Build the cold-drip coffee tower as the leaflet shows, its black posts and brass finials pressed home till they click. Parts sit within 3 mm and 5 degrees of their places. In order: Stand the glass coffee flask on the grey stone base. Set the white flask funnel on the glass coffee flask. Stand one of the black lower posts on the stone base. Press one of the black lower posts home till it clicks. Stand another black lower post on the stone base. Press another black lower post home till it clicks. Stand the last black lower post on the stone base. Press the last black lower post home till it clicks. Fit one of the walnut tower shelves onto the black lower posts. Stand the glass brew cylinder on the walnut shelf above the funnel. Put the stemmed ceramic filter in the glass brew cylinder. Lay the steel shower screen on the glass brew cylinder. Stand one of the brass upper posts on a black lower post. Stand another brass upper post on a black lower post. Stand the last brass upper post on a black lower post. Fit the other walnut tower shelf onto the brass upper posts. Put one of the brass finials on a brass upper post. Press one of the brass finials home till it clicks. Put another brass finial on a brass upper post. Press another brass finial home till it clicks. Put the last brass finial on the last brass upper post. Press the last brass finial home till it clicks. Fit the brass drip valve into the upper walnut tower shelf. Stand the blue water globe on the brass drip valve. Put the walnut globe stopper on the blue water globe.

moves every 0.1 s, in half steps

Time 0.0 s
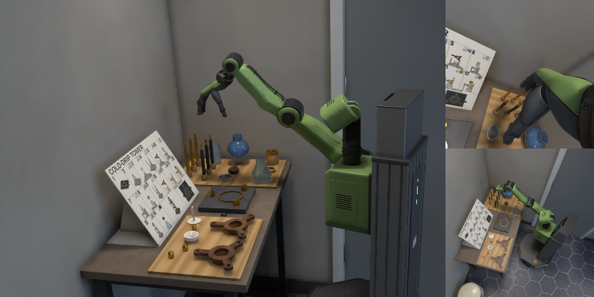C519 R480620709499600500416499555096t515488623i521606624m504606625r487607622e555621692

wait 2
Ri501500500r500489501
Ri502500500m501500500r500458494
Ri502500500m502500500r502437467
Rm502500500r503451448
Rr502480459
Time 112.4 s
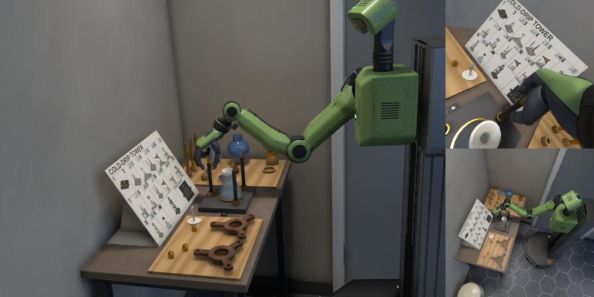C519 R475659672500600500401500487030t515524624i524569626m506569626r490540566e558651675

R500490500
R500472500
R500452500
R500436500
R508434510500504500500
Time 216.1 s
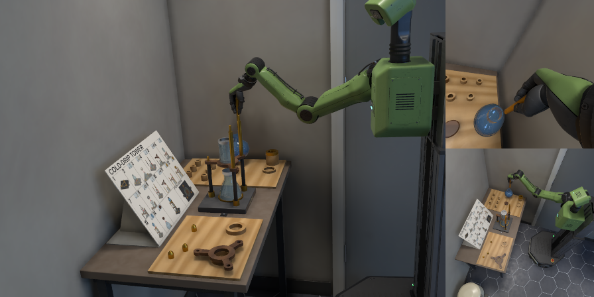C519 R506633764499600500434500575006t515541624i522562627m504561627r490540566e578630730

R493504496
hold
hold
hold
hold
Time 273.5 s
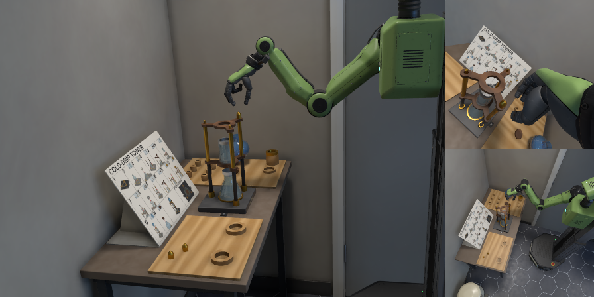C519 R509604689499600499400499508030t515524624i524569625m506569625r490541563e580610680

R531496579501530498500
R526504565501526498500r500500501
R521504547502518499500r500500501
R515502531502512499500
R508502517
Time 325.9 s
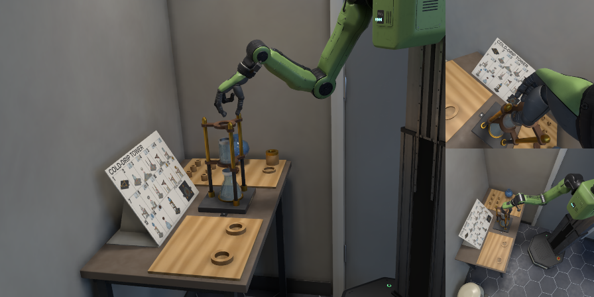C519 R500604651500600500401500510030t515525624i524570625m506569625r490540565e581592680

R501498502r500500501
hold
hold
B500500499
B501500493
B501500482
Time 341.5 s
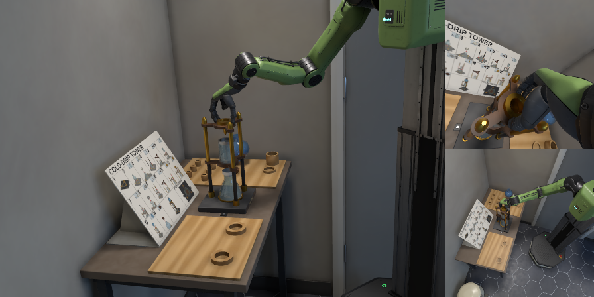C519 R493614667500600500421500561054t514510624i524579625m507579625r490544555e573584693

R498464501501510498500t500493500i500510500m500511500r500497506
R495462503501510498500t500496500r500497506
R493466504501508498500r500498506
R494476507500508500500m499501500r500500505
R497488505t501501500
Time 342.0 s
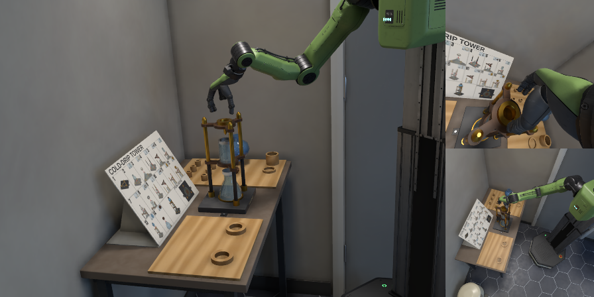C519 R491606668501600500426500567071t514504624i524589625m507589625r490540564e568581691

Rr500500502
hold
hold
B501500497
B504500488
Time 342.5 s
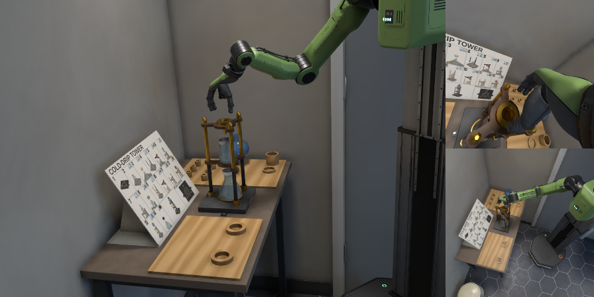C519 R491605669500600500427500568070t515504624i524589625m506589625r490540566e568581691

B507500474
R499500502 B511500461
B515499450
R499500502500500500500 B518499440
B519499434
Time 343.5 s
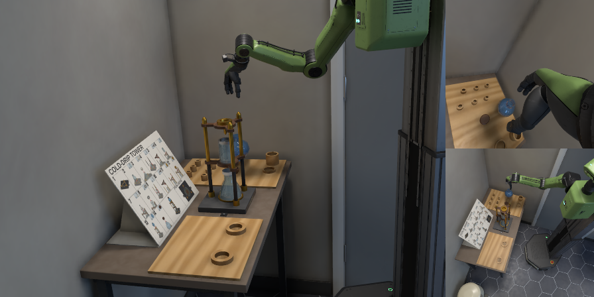C519 R504605731501600500464500593070t515504624i524589625m506589625r490540566e582581716

B517499441
B515499450
B512499462
B508500475
R501498498 B503500489
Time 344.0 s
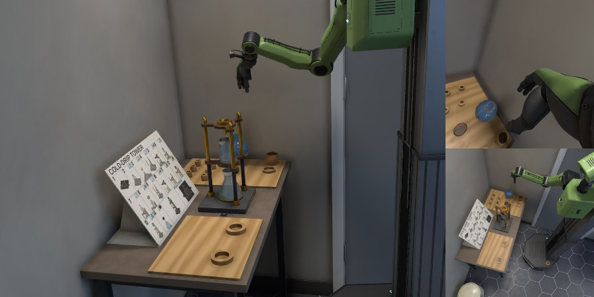C519 R514605750501600500479500598070t515504624i524589625m506589625r490540566e591581724

R499498496
hold
hold
hold
R492520506500496500500t500502500i500499500m500498500
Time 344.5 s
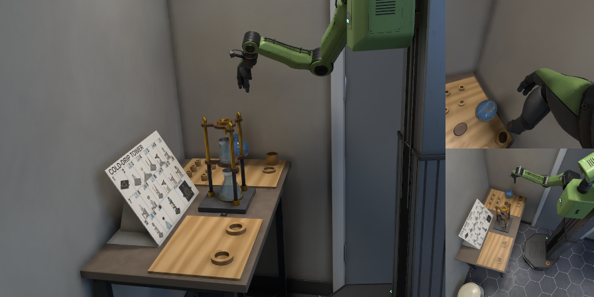C519 R514606750500600500478500598070t515504624i524589625m506589625r490540566e591581724

R487540511500490500500t500505500i500495500m500495500
R483560516500486500500t500505500
R480574522499482502500t500504500i500499500m500498500
R477586525499480502500t500515499i500494500m500493499r500500498
R474592526499478502500t500506500i500497500m500497500r499500500
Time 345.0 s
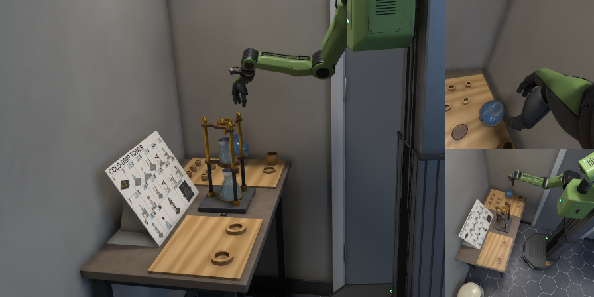C519 R509625755500600500464500593051t515516624i524582625m506581625r490540565e592583721

R474594526499478502500t500497500i500499500m500501500r500500501
R479590525500478500500i500502500
R482578520502482501500m500502500
R486564515501486502500
R491548510501488502500
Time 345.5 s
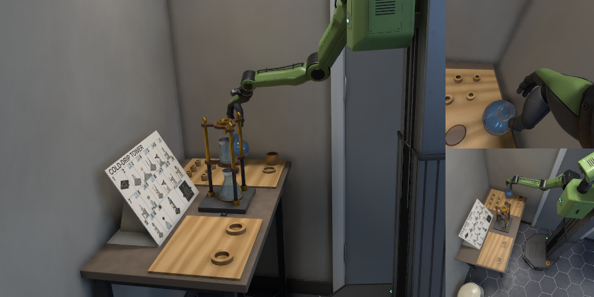C519 R503647761500600500448501585059t515510624i524583625m506584625r490540566e586584717

R496532507501492502500
R499516504
R499504502500500500500
hold
hold
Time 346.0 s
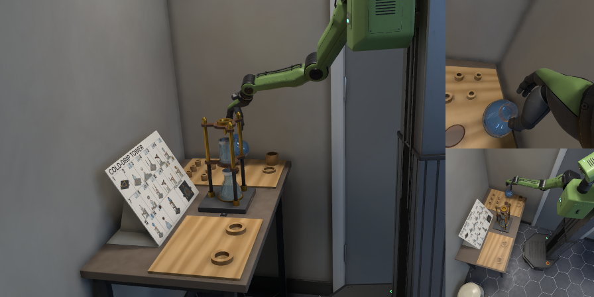C519 R503650762500600500446500584059t515510624i524583625m506584625r490540566e584584716

R501518498500496500500
R501536498500492500500
R500544500500490500500
R500544500500490500500
R500536500500492500500
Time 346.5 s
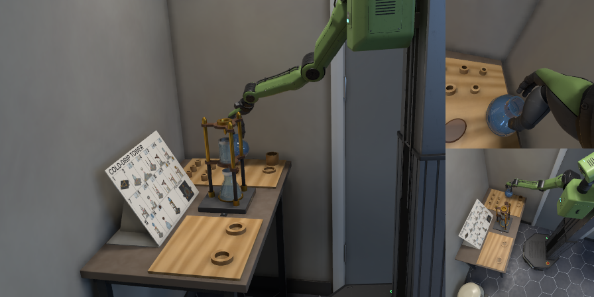C519 R503660761500600500440500580059t515510624i524583625m506584625r490540566e581583714

R500524500500494500500
R500512500
hold
hold
hold
Rt500506500i500495500m500495500
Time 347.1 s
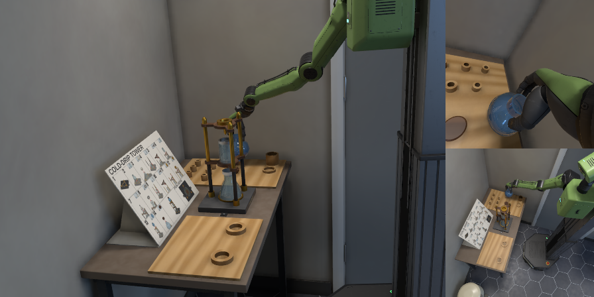C519 R503662761500600500438500579058t515510624i524583625m506584625r490540566e579583713

hold
Ri500495500m500495500
Rt500504500i500495500m500495500
Rt500504500i500495500m500495500
Ri500495500m500495500
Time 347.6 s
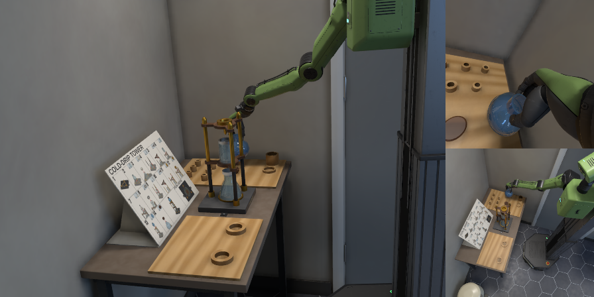C519 R503662762500600500438500579042t515518624i524574626m506575625r490540566e579583713

Rt500504500i500495500m500495500
Rt500499500i500495500m500495500
Rt499500500i500499500m501500500
Rt500510498i499496499m500497499r500500499
Rt501522496i499492498m500493498r500500497
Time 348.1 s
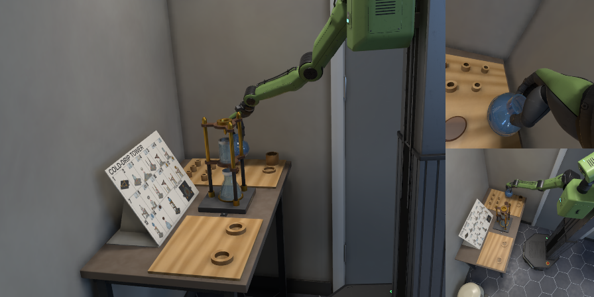C519 R503662762500600500438500579038t515519624i524571626m506572625r490540566e579583713

Rt503527493i499488497m499489496
R500490500500502500500i499487497m500488496r500500497
R500470500500506500500t502526493i498485496m500486495r500500497
R500460500500508500500m500487496r500500497
R501464498500508500500r500500497
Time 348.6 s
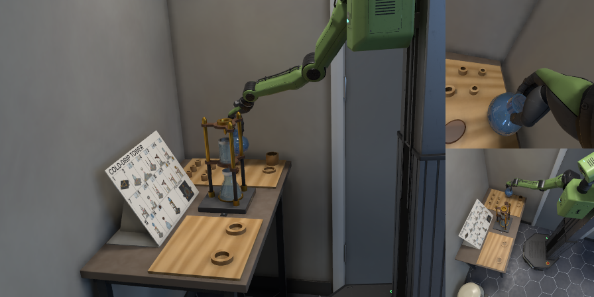C519 R503657762500600500442500581036t515520624i524571625m506572625r490540561e582584715

R501476498
R498488499i499486497r500501497
hold
hold
R495484486500498500500t503526493r500501498
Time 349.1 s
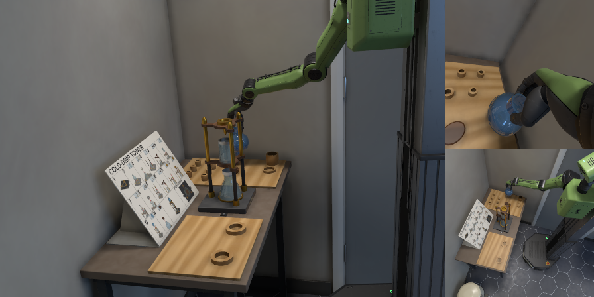C519 R503654761501600500443500582036t515520624i525571626m506572625r490541557e583584715

R490470468500496500500
R488456451500492500500
R485444438500490500500
R482432429500488500500
R481428424500486500500
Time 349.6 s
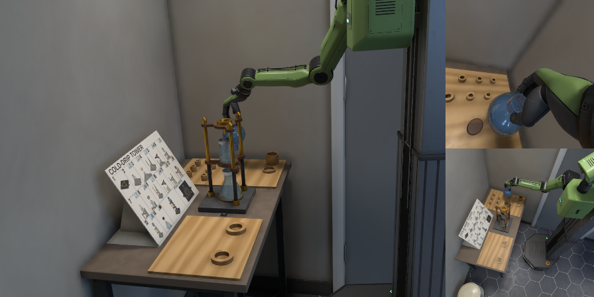C519 R499639746500600500436500577036t515520624i525571626m506572625r490542556e588587713

R484426421500484500500
R484424421500482500500
R484424421498482499500
R484424421498482499500
R486422422500480500500
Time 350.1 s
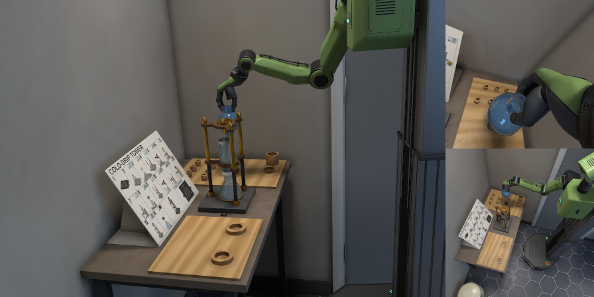C519 R496618726500600500424500565036t515520624i525571626m506572625r490542556e587589707

R488422422501478498500
R490420423499476498500
R490420423500476500500
R492422421500474500500
R492424421500472500500
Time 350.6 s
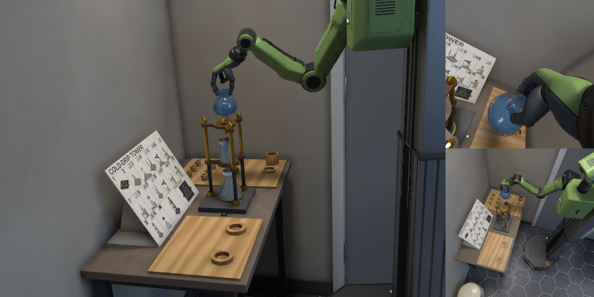C519 R493597705500600501411500545036t515520624i525571626m506572625r490542556e578590697

R495424420500470500500
R495426418499468498500
R496432416499466498500
R498440415500464500500
R499458417499464502500
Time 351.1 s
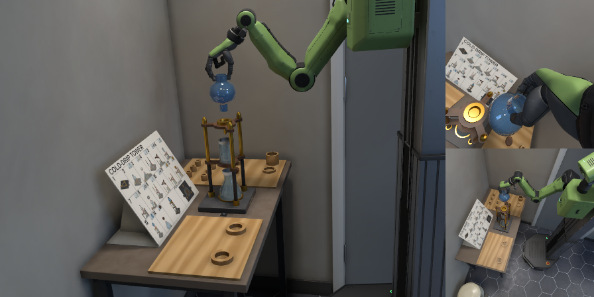C519 R493579683500600501401500514036t515520624i525571626m506572625r490542556e565586682

R500476421498466499500
R500494432498472499500
R500506446498476499500t504526493i497486496r499501500
R500510463500482500500
R500508475500488500500
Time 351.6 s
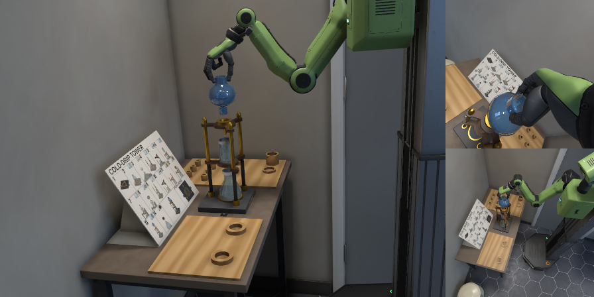C519 R492579668500600501400500491036t517520624i523571625m506571625r489543556e563585669

R502504486
hold
hold
R500500500
R500502500t501527493
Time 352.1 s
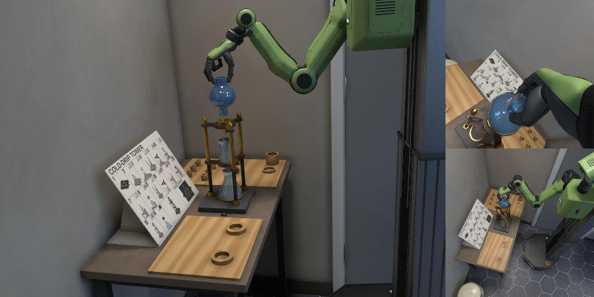C519 R493579667500600500400500490036t517520624i523571625m506571625r489543556e564585668

R501512498500500500500
R501524496
R501528498
R500528500
R500524500
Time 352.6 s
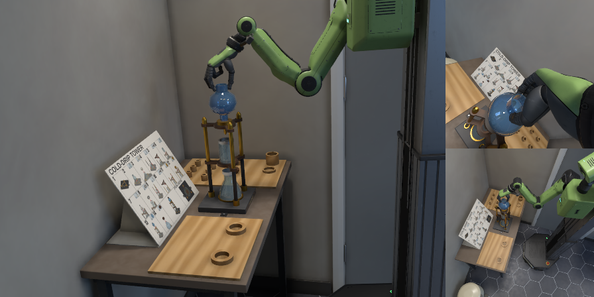C519 R493586667500600500401500490036t517520624i523571625m506571625r489543556e567588667

R500522500t500527493
R500512500
hold
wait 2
R500502500t501514497i500493498m500494498
Rt501500500i500500501m500499500
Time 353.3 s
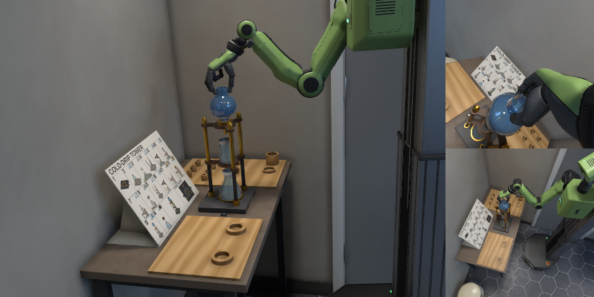C519 R492588667500600500400500490036t516520624i524571625m506571625r489543556e569589667

Rt500499500i500501500m500501500
Rt500498500i499502500m500503500
R502502501t500497500i499504500m500504500
R502498501t500493500i500509500m500508500r500499502
R502480501t499492500i500511500m500509500r501498506
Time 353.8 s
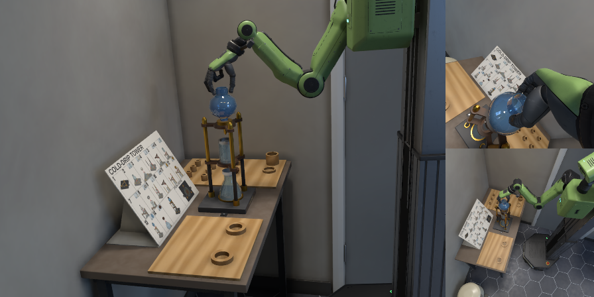C519 R493588667500600500400500490047t516515624i523577626m506577625r489543556e569589667

R501462502i501507500m500507500r501497507
R498454514498508501500t500498500r500498506
R499456529498518501500r500500504
R503468551498526499500r500500503
R507482566501530498500
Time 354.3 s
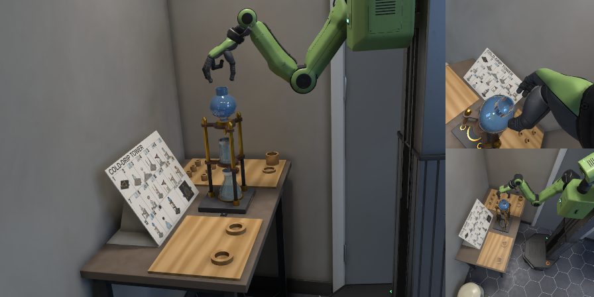C519 R493578673499600499400499502059t515510624i524584626m506584625r490540565e564585673

R508492564501526498500
R508500554503522497500
R506502539502516499500
R505502526502512499500
R502502515
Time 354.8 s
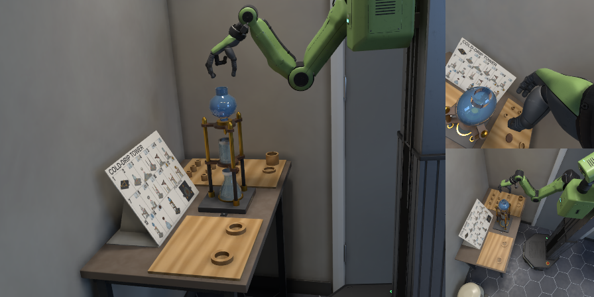C519 R495577686501600500402501521059t515510624i524584626m506584625r490540566e564585684

hold
R500500500500500500500
hold
hold
R500510500e500510500
R500526500e500526500
